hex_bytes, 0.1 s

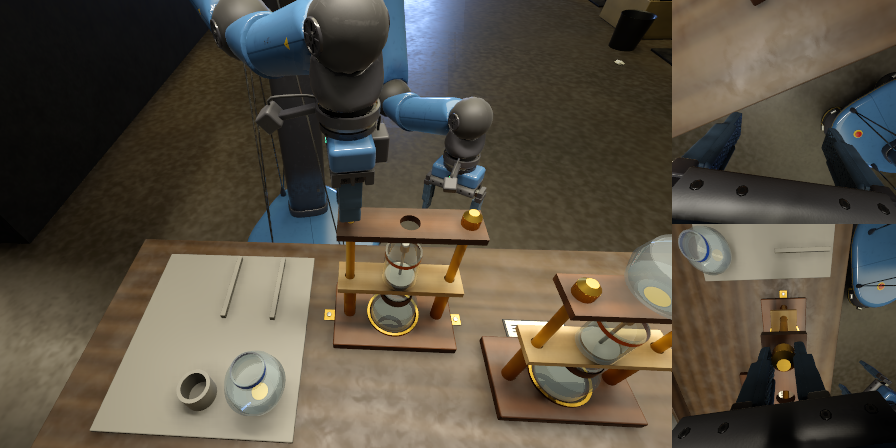R 9 337 348, 1 100 0, -10 0 100, 25. L 241 569 557, 1 100 -9, -80 6 60, 94. Base. Camera 648, -2 74 68, 100 2 0

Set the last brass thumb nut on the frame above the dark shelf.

800800800800800800FFC800800800800800800000800800800
